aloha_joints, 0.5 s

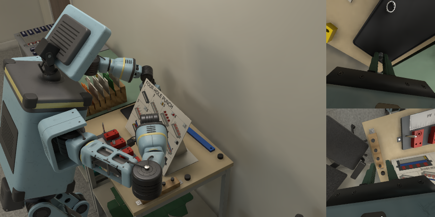R joints 109 72 -93 136 86 -87 64, 338 -298 183, 0 0 -100, 1 100 0, 30. L joints 97 23 -100 49 80 -64 61, 661 275 25, 17 10 -98, -50 87 0, 13. Torso joints 456. Base. Camera -168 -1279 1280, 40 69 -60, 85 -53 -4
[1.689, 0.407, -1.748, 0.854, 1.389, -1.119, 1.058, 0.12, 1.904, 1.265, -1.631, 2.378, 1.504, -1.515, 1.122, 0.27, 0.456, 0.000, 0.000, 0.000]

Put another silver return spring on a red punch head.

[1.713, 0.429, -1.741, 0.897, 1.386, -1.146, 1.072, 0.00, 1.904, 1.265, -1.631, 2.379, 1.504, -1.516, 1.123, 0.27, 0.456, 0.000, 0.000, 0.000]
